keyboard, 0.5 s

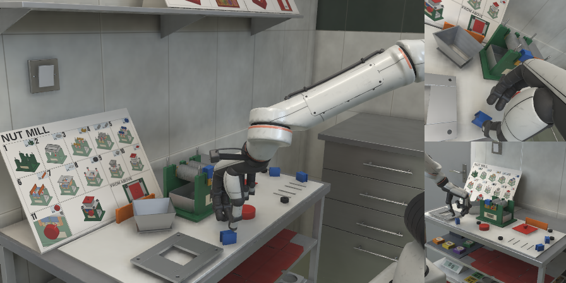R 47 456 951, -2 100 2, -36 -2 93, 31, tips 21 40 177, 33 93 178, 9 92 178, -14 57 94, -30 55 84. Base. Camera 530, 0 27 96, 100 -2 0

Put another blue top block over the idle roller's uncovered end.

> f8 s1
